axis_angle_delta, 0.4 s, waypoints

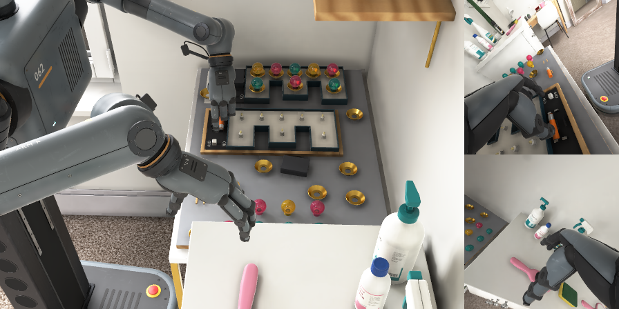R 449 -241 1163, -1 -1 -100, 100 1 -1, 96, tips 17 -13 122, 29 106 123, 6 107 125, -18 107 121. L 353 317 854, 0 0 -100, -27 96 1, 41, tips 16 -7 123, 27 -86 125, 6 -43 74, -13 -40 67. Camera 586 -766 1850, -13 68 -72, 99 15 -3

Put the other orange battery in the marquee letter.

right position: 0.1 0.0 -0.1; thumb: 0.0 0.0 0.0; index: 0.0 0.0 0.0; middle: 0.0 0.0 0.0; ring: 0.0 0.0 0.0
left position: -0.5 -14.7 -0.8; rotation: -0.37 -0.23 -0.90 1.0; gripper: 4.1; thumb: 0.0 0.0 0.0; index: 0.0 0.0 0.0; middle: 0.0 0.0 0.0; ring: 0.0 0.0 0.0
